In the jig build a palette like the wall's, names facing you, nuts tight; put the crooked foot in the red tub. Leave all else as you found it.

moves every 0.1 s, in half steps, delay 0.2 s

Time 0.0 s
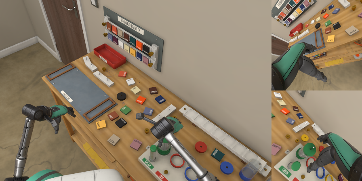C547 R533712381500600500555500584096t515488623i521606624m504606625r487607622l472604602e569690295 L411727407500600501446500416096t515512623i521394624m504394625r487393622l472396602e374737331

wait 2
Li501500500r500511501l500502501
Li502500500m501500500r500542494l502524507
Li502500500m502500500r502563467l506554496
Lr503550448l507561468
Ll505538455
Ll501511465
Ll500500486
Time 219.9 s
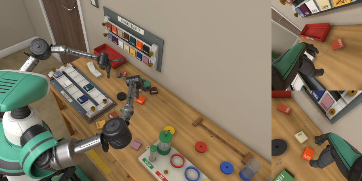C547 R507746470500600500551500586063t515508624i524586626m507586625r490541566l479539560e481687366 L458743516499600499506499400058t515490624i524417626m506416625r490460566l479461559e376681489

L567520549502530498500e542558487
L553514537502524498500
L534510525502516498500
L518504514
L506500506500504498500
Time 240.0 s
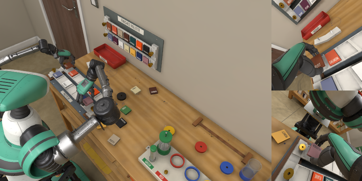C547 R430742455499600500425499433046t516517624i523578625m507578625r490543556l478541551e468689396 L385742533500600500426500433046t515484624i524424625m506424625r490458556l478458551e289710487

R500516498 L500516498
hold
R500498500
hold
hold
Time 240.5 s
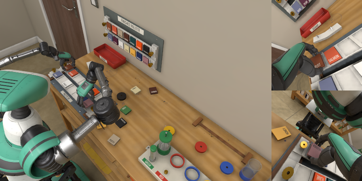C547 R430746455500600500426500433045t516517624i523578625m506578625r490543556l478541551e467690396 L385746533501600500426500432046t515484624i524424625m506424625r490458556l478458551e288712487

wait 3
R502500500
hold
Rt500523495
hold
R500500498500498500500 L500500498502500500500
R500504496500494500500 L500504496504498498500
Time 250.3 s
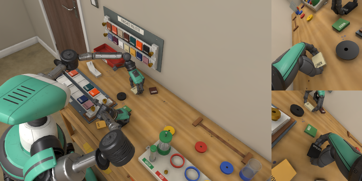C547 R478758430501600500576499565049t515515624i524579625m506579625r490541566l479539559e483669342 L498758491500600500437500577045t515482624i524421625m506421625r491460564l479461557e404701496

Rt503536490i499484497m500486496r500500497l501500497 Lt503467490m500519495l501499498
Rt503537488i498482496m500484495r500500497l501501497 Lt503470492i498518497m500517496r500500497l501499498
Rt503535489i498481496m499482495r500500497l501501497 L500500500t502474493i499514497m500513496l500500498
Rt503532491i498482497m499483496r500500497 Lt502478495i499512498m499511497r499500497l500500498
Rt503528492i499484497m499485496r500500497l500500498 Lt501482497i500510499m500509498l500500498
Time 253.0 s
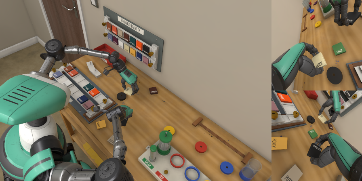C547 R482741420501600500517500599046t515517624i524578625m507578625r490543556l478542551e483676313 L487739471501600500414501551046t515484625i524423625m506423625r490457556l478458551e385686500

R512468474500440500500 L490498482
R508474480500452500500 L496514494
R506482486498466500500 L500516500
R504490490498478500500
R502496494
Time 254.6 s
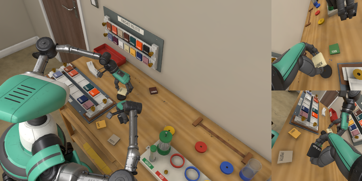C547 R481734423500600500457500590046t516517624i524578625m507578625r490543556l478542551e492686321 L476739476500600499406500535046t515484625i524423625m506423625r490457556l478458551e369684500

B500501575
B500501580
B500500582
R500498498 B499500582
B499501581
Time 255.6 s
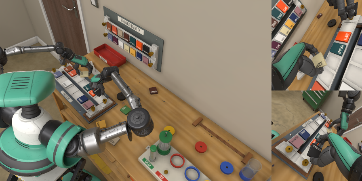C547 R441734469500600500417500556046t515517624i524578625m506578625r490543556l478542551e503686387 L410739512501600500401500483046t515484625i524423625m506423625r490457556l478458551e305684478

B499501534
Lt500479496i499510499m501509498 B500500522
hold
hold
hold
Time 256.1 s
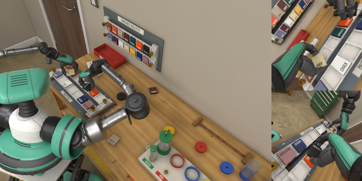C547 R428733476501600500411500545046t515517624i524578625m506578625r490543556l478542551e501686401 L391739515501600500405501470046t515483625i524423625m507423625r490457556l478458551e294684470

Lt502480496
hold
hold
hold
Lt503481496i499509498
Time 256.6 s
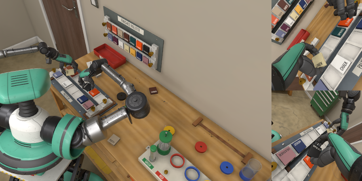C547 R428733476500600500411500545046t515517624i524578625m506578625r490543556l478542551e501686401 L392739515500600500404500470046t514483624i524423626m507422625r490457556l478458551e295684470

hold
hold
R504502498500490500500 L506498476500490500500t501479496i499511499m499510497
R510506494500478500500 L513498450500478500500t501477495i498512498m499511497
R518510490500464500500 L521498422500466500500t501476495
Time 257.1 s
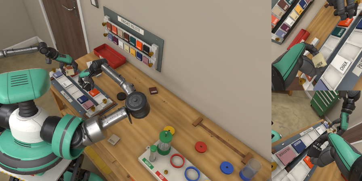C547 R429734476500600500410500543046t515517624i524578625m506578625r490543556l478542551e501687401 L392739513500600500405500468046t516483624i524423625m507423625r490457556l478458551e294683470

R524510490500452500500 L525500408500458502500i499512498e498472486
R528516488500440500500 L524500402500456502500t502477495e508478494
R530518486500434500500 L523502410500458500500e518482502
R534520485500430500500 L517514438500470500500
R534520485500428500500e487512532 L509526468498484500500
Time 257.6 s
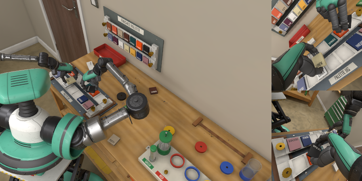C547 R435737473500600500400500500046t515517624i524578625m506578625r490543556l478542551e501692405 L398739491500600501421500439045t515483624i523423625m506423625r490457556l478458551e295676467

R532520485498430500500e485508532 L502532490
R528518488498436500500 L500526498
R524514490500446500500 L500514500
R520510490500456498500
R514506492500470498500 L500500498
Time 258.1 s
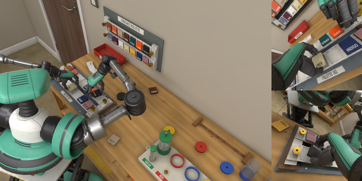C547 R443742470499600500416499445046t515517624i524578625m506578625r490543556l478542551e497696412 L399746487500600500426500433045t516483624i524423625m507423625r490457556l478458551e298677469

R508506496500482498500
R504514498500492500500
R502520500 Lt501478495i499511498m500510497
R500514500
R500504500500500498500
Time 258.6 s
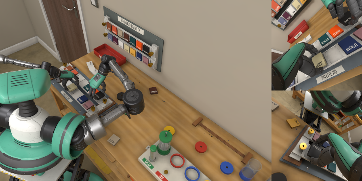C547 R445745469500600500426500433046t515517624i524578625m506578625r490543556l478542551e496697414 L399746487500600500426500433045t515483624i524423625m507423625r490457556l478458551e298677469

hold
hold
Lt501477495m499511497
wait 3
R500500500 L502500500
hold
L500498500
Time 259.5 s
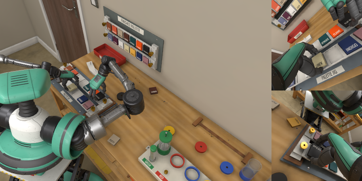C547 R445746469500600500426500433046t515517624i524578625m506578625r490543556l478542551e496697415 L399746487500600500426500433045t515483624i523423625m506423625r490457556l478458551e298677469

hold
R502500498502500502500 L498500500502500498500
R502504498502498504500 L496504498504498496500
R502508498502498504500e504500494 L496508496
R502510498e502498496 L498508498
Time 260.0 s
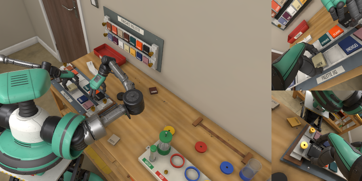C547 R445746469500600501426500433046t515517624i524578625m506578625r490543556l478542551e497698414 L399746487501600501426501433045t515483624i523423625m506423625r490457556l478458551e297677469

R502510500 L500508500
R500508500 L500506500
R498506500t500512499i499494500m500495499 L500508500t501488499i499506500m500505499
R498504500t500501500i500499500m500499500 L500506500t501500500i500501500m500501500
R500504500t500499500i500501500m500501500 Lt500501500i500499500m500499500
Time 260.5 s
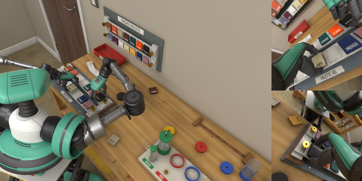C547 R445749469498600501426499432046t515517624i524578625m506578625r490543556l478542551e497698414 L399748487502600501426502433046t515483624i523423625m506423625r490457556l478458551e297678469

Rt500499500i500502500m500502500 Lt500501500i500498500m500498501
Rt500499500i500503500m500503501 Lt500501500i500497500m500497500
Rt500498500i500503500m500504501 Lt500502500i500497500m500496501
R500502500500500500500t500495500i500505500m500508501r500499504l500499503 Lt500504500i500496500m500493501r500500503l500501503
Rt500496500i500502500m500509501 Lr500501504
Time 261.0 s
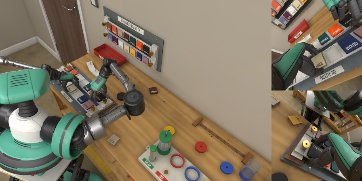C547 R445749469498600501426499432051t515514625i524580625m506578624r490543556l478542551e497698414 L399748487502600502426502433051t515487625i523420625m506422625r490457556l478458551e297678469

Rt500498500i500501500m500508501r501497504l501498506 Lt500502500m500498500r500502507l501502506
Rm500499500r500499505l500499503 Ll500501504
Rr500499505l500500503 Lr500499503l500500503
Rr500500504l500500502 L498498498r500500502l500500502
Lr500500502
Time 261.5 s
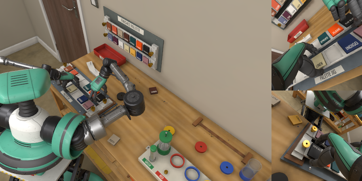C547 R445750469498600501426499432059t515510625i524583625m506585625r490540563l478540557e497698414 L399749487502600501426502433059t515490624i523417625m506416626r490459563l478460557e297678469

Rr500500501l501500501 Lr500501502
Rr500500501l501500501 Ll500500501
Lr500501501
R500496498 L500494500
R502474500l500499501 L502472498
R508448500500504500500 L508452490l501501501
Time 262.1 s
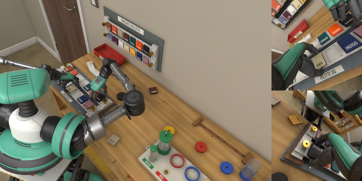C547 R445749469498600501426499432059t515510625i524583625m506584625r490540566l479540559e497698414 L399748487501600501426502433059t515490624i523417625m506416626r490460566l478460559e297678469

R530428502500520500500 L529452464500506500500e520470496
R556426501500538500500e519476458 L553468435500514500500i500499500e548462503
R586450505500556500500e529484440 L571484417500518500500e570460511
R606476506498568500500e533498427 L575492413500518500500t500501500m500499500e580466513
R614494506498576500500e531508425 L575498411500518500500e588470511
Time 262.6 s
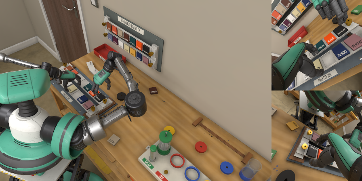C547 R456734469498600502413499452059t515510625i524583625m506584625r490540566l478539560e501694406 L408739476502600502421502438059t515490624i523416625m506416626r490460566l479461560e305671469

R614500506498576500500e527512428 L575502411498518500500i500499500e592474507
R614498508500576498500 L575500411498518500500e596476500
R614500506500576498500 L573500411500518500500
R614498506500576498500 L573498411500518500500
R614498506500576500500 L573500411500518500500t500501500i500499500m500499500e596490486
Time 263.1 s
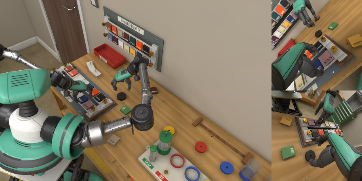C547 R488734471499600501403499524059t515510625i524583625m506584625r490540566l478539560e507696388 L429739451501600501412501453060t515491624i523415625m506415626r490460566l479461560e329664470

R614498508500576500500 L575500413498518500500e596492478
R610500508498574500500 L573502415498518500500e594498475
R596500506498566498500 L565516423500516500500e588508477
R580498505500554498500 L553532435500514500500e576524489
R558498505500538498500 L531542461500510498500e552544509
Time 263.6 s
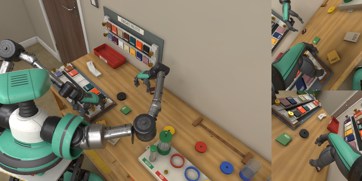C547 R514734472499600500433499574059t515510625i524583625m506584625r490540566l478539560e508698379 L446741431500600501406500466062t515492624i523415625m506415626r490460566l479461560e354663465

R536500503500524500500 L512540486e526548522
R516500504500512498500 L500526500e510534518
hold
hold
R498500498500500500500
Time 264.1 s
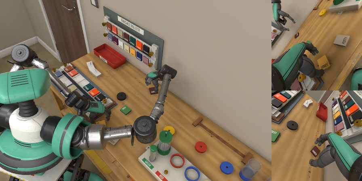C547 R523734473500600500449500586059t515510625i524583625m506584625r490540566l478539560e508698378 L450748426500600501405501470062t515492624i523415625m506415626r490460566l479461560e361671467

L498504500
L498522500e506522510
L500540498498500502500e512546520
L500546496e512560526
L500538498e512556522
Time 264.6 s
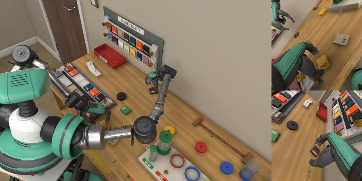C547 R523734473500600500449500586059t515510625i524583625m506584625r490540566l478539560e508699378 L450752426500600500405500470062t515492624i523415625m506415626r490460566l479461560e363676469

L498522498e506534512
hold
hold
L500500500t500497500i500502500m500503500
Lt500492500i500508500m500509500e500512504
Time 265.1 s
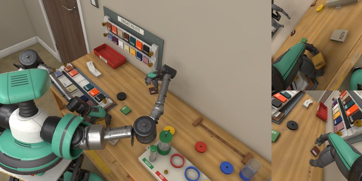C547 R523734473500600500449500586059t515510625i524583625m506584625r490540566l478539560e508699378 L449757426500600500405500470062t515492624i523415625m506414625r490460566l479461560e364683472

L500502500t500499500i500501500m500501500
Lt500490499i500505500m500505499r500500499l500500499
Lt501476496i499511499m500511498r500500497l500500497
Lt503464490i499519497m500518495l501500497
Lt503466489i499520496m500519494r500500497
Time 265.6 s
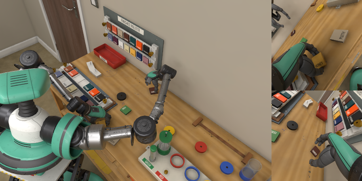C547 R523734473500600500449500586059t515510625i524583625m506584625r490540566l478539560e508698377 L450758426500600500405500470047t516482624i523420626m506420625r490460565l479461559e364685473

R500498500 Lt503465489i499521496m499521494r500500497l501499497
Lt502467490m499520495r500500497
Lt502469491i498518497m499518496r500500497l500500498
Lt501473493i498515498m500515497r500500497l500500498
Lt501478495i499512498m500512497l500500498
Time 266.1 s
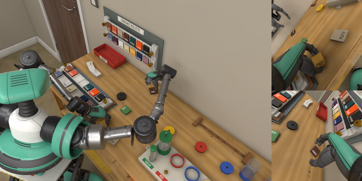C547 R523734473500600500449500586059t515510625i524583625m506584625r490540566l478539560e508698378 L450758426500600500405500470045t516482624i524422625m506422625r490460560l479460554e364685473

Lt501481496i499511499m500510498r500499498l500499498
Lt501484497i499509499m500509498
Lt501485497r500499499l500499499
Lr499499499l500499499
Lt501481497i499510499m499510498
L500496500t501477495i499512498m499512497r499499499l500499499e496508506
L498474500t501476495r500499499e492518510
L496448502500498500500r500498499e484510512
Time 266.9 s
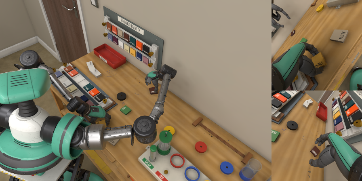C547 R523734473500600500449500586059t515510625i524583625m506584625r490540566l478539560e508698378 L450758426500600500405500470046t515483624i523422626m506422625r490459557l478459551e364685473

L486424518500494500500
L471418534500490500500
L453434559500486500500
L439462575500482500500
L431484587500480502500e404496522
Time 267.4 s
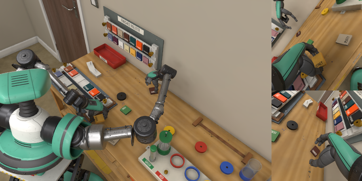C547 R523734473500600500449500586059t515510625i524583625m506584625r490540566l478539560e508699378 L446742431500600500406500465045t515483624i523422625m506422625r490457556l478458551e354683477

L429494589500478502500e402500518
L429500589500478500500e400506514
L429500587500478500500e402512506
L427500589500478502500e404512500
L429500587500478502500e408514493
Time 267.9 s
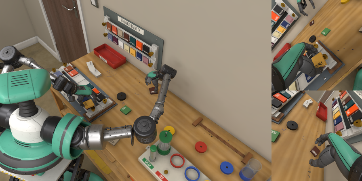C547 R523734473500600500449500586059t515510625i524583625m506584625r490540566l478539560e508699378 L428739453501600500414500448045t515483624i523422625m506422625r490457556l478458551e328684481

L431500583500480502500e414518489
L439502577500480502500e424516487
L457514553500486502500
L476524528502492500500
L492530510
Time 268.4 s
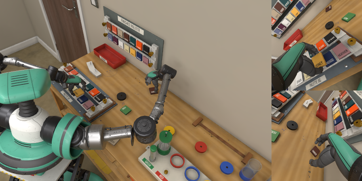C547 R523734473500600500449500586059t515510625i524583625m506584625r490540566l478539560e508699378 L411740474500600499425499434045t515483624i523422625m506422625r490457556l478458551e308688478

L498526502
L500516498
hold
hold
hold
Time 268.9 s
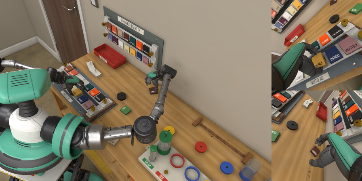C547 R523734473500600500449500586059t515510625i524583625m506584625r490540566l478539560e508699378 L409746476500600500426500432045t515483624i523422625m506422625r490457556l478458551e307691478

L500502500500502500500
L498506500502504500500
L498508500
L498506500
L500506500
L500506500t501483497i500508499m500509498
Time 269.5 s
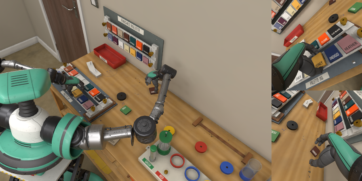C547 R523734473500600500449500586059t515510625i524583625m506584625r490540566l478539560e508699378 L409747476500600501425501434045t515483624i523422625m506422625r490457556l478458551e307692478

L500506500t500494500i500503500m500503500
L500504500t500501500i500499500m500499500
Lt500501500i500498500m500498500
L500504500498500500500t500501500i500498500m500497500
Lt500501500i500497500m500496501
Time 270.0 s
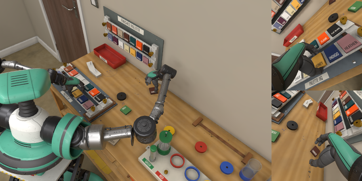C547 R523734473500600500449500586059t515510625i524583625m506584625r490540566l478539560e508699378 L409748476500600501425501434049t515485625i523421626m506422625r490457556l478458551e307693479

Lt500505500i500495500m500493501r500501501l500501501
Li500497500m500492501r500501502
Lm500492501r500502506l501502505
Lt500501500m501500500r500501504l501501504
Lm500502500r500501507l501502504
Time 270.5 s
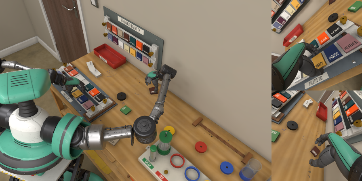C547 R523734473500600500449500586059t515510625i524583625m506584625r490540566l478539560e508699378 L409749476500600500425500433059t515490625i524416626m506415625r490458557l478459552e307693479

R500506506500504500500i500501500 L498488500t500499500l500501504
R504518520500512500500 L494468504r500501503l500500504
R509532538500522500500t500499500m500501500 L478458520500498500500m500501500r500500502l500500502e470480484
R511544552500530500500i500501500 L453466545500494500500r500500501l500500501
R511548558500532500500t500498500i500502500m500502500 L431478561500490500500
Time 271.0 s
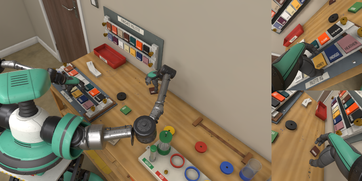C547 R523736476500600500454500589059t515510625i524584625m506584625r490540566l478539560e508699380 L408745477500600500425500434059t515490625i524416626m506416625r490460565l478461559e304691477

R509546558500532498500i500501500m500501500e497500536 L421482567500488500500
R507538548502528498500i500501500m500501500e496496530 L419484565500488502500
R507528534502520498500 L421484565500490502500
R506516518502512500500 L423482565500490500500
L421484565500488500500
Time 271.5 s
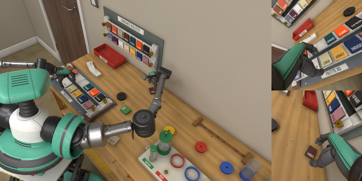C547 R526747489500600500478500598062t515508625i524585625m506585625r490540566l478539560e507699388 L390739492500600500432500427058t515490625i524416626m506417625r490460566l478461559e286694468

L421484567500488500500
L421484567500490502500
L425484565500490502500
L429486559500490500500e476504476
L443488549500492500500
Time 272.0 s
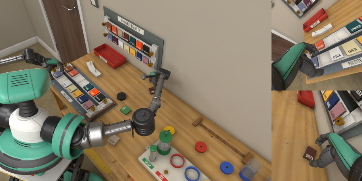C547 R527749491500600500482500598062t515508625i524586626m506586625r490540566l478539560e507699388 L370735509500600500439500421058t515490625i524416626m506417625r490460566l478461559e276699459

L459490535500494500500
L476494520
hold
L498498502
hold
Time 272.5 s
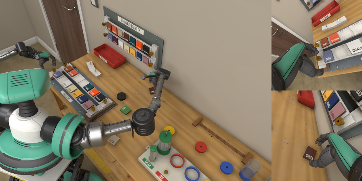C547 R527749491500600500482500598062t515508625i524586626m506586625r490540566l478539560e507699388 L359733519500600499443499418058t515490625i524416626m506417625r490460566l478461559e273699456

hold
R500522500 L500500500
R500542500
R502550498
R502536500
R502520498
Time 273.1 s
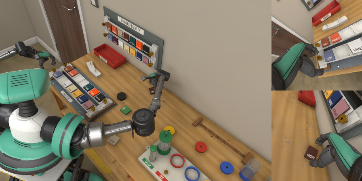C547 R527754491500600500482500598062t515508625i524586625m506586625r490540566l478539560e507701388 L359733519500600499443499418058t515490625i524416626m506417625r490460566l478461559e273700456

R500506500
hold
Rt500502500i500497500m500497500
Rt500508500i500492500m500492500 L500500500500498500500
R500500500t500501500i500497500m500496500
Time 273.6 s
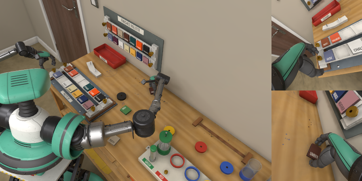C547 R527758491500600500482500598062t515508625i524585626m506585625r490540566l478539560e507702388 L359733519500600499443500418058t515490625i524416626m506417625r490460566l478461559e273699456

Rt500510499i500496500m500495499r500500499l500500499
Rt500501500i500498500m500498500r500501500l501500500
Rt500504500i500495500m500495500r500501500
Ri500499500m500499500
Rt501518497i499493499m500493498r500500498l500501499
Rt502533491i499486497m500487496r500500497l500500497
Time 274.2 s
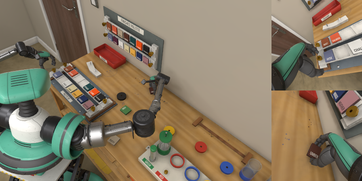C547 R527758491500600500482500598049t515514625i524578626m506578625r490541566l479539560e507702389 L359733519500600499444500417058t515490625i524416626m506417625r490460566l478461559e273699456

Rt503538488i498482496m500483495
Rt503533490i498483496m499484495r500500497l501500497
Rt503532491i498482497m499483495r500500497
Rt502529492i499484497m499484496l501501498
Rt502525494i499486498m500487497r500500497l500500498
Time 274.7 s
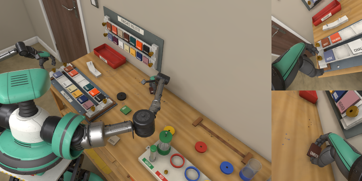C547 R527758491500600500482500598045t515518624i523578625m506578625r490541562l479539556e507702389 L359733519500600499444500417058t515490625i524416626m506417625r490460566l478461559e273699456

Rt501522495i499488498m500489497l500500498
Rt501519497i499489499m500490498r500500497l500500498
Rt501517497i499490499l500501498
Rt501517497i500491499m500491498r499501498
Rt501517497m500492498
R500494498t501519497m500491498l500501499
R498472500t502520496i499490498r500501499
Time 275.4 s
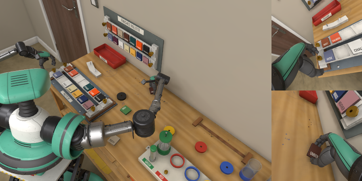C547 R527758491500600500482500598046t515516624i524577626m506577625r490541557l479540552e507702389 L359733519500600499444500417058t515490625i524416626m506417625r490460566l478461559e273699456

R494446500500502500500t502521496l500501499
R474424496500506500500r500501499
R450416491500512500500t502522496m499490498r500501499e504470474
R420436485500520500500t502523495e503472462
R400464482498526500500i499489498m500489497
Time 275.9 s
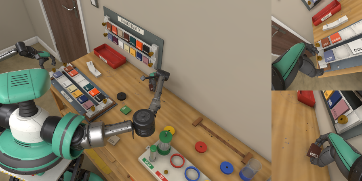C547 R524747490500600500485500599046t515516624i524577625m506577625r490542556l478542551e508698385 L359733519500600499444499417058t515490625i524416626m506417625r490460566l478461559e273700456

R388486480498528500500
R386496480498528500500
R384500484500530500500
R382500488500530502500
R382500492500530502500e492474530
